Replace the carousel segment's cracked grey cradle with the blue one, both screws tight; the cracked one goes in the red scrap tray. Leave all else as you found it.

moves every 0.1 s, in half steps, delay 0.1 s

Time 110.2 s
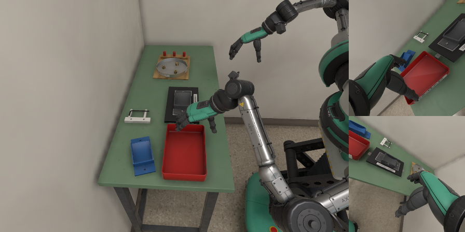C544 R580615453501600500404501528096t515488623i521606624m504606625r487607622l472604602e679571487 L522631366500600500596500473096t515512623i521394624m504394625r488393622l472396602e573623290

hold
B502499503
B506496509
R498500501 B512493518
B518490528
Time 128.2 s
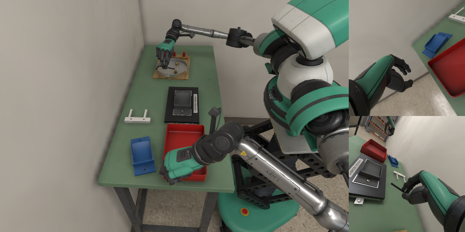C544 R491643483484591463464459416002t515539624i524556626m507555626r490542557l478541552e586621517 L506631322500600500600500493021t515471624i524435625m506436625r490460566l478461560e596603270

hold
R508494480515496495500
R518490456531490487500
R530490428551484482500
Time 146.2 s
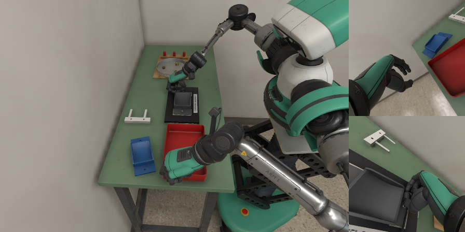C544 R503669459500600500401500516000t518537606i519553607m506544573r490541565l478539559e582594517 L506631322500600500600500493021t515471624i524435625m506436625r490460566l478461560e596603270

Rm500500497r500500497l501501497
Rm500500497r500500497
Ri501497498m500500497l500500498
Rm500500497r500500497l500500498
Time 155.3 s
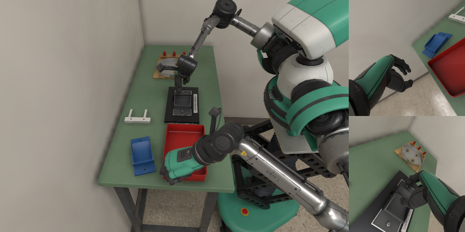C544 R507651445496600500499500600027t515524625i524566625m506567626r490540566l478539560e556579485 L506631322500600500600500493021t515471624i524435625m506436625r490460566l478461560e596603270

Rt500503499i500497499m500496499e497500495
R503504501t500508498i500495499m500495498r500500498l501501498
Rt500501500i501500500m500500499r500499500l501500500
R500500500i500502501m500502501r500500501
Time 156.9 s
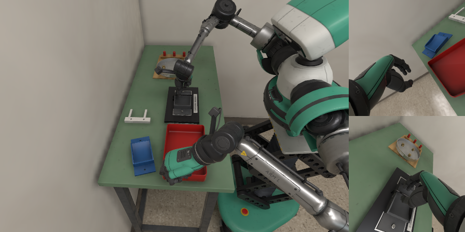C544 R508655445496600500507500600021t515529625i524565626m506565626r490540566l479539559e555578483 L506631322500600500600500493021t515471624i524435625m506436625r490460566l478461560e596604270

hold
R499502498t500504500i500496500m500496500
R499506498500498500500t500507499i500496499m500496499
R501510497t500503500i500497500m500497500
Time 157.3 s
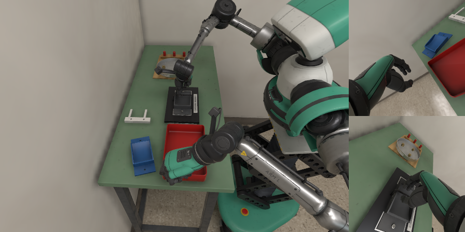C544 R508655445496600500507500600020t515529625i524564626m506564626r490540566l479539559e555578483 L506631322500600500600500493021t515471624i524435625m506436625r490460566l478461560e596604270

R501512497500498500500t500505499i500496499m500497499
R499510498500498500500t500499500i500499500m500499500
R499506498
hold
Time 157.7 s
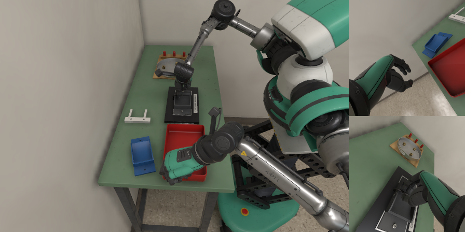C544 R507657444496600500505500600010t515535624i524560625m506560625r490540566l479539559e554579482 L506631322500600500600500493021t515471624i524435625m506436625r490460566l478461560e596604270

Ri500501500
hold
hold
hold
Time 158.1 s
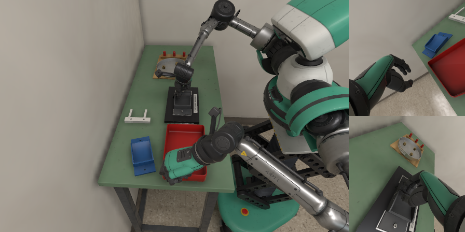C544 R507658444496600500505500600012t515533624i524561625m506560625r490540566l479539559e554580482 L506631322500600500600500493021t515471624i524435625m506436625r490460566l478461560e596604270

hold
hold
R502502499
hold
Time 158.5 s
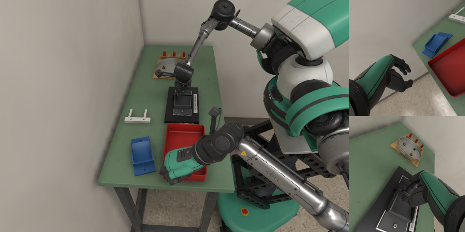C544 R507658444496600500505500600013t515533624i524561625m506560625r490540566l479539559e554580482 L506631322500600500600500493021t515471624i524435625m506436625r490460566l478461560e596604270

hold
hold
Rt500504500i500496500m500495500
hold
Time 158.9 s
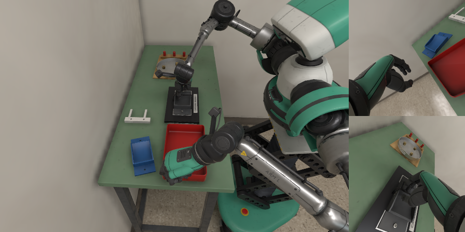C544 R508658444496600500505500600013t515533624i524561625m506560625r490540566l479539559e554580482 L506631322500600500600500493021t515471624i524435625m506436625r490460566l478461560e596604270

Rt500504500i500496500
Rt500504500i500495500m500495500
Rt500504500m500495500
Rt500499500i500495500m500500499
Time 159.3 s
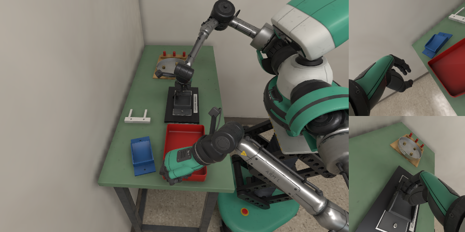C544 R508658444496600500505500600004t515537624i524556625m506556625r490540566l479539559e554580482 L506631322500600500600500493021t515471624i524435625m506436625r490460566l478461560e596604270

Rt500503499i499499499m500499499
Rr500500498l500500499
Rt500506499m500497500r500500497l500500498
Ri500499500
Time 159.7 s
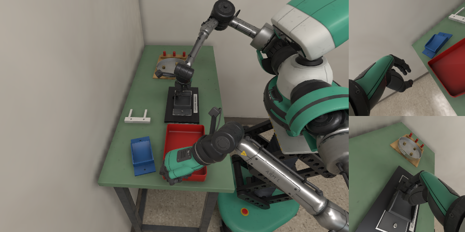C544 R508658444496600500505500600004t515536625i523555625m507555625r490540566l479539559e554580482 L506631322500600500600500493021t515471624i524435625m506436625r490460566l478461560e596604270

hold
hold
hold
Ri500498499m499496498r500501499l500501499
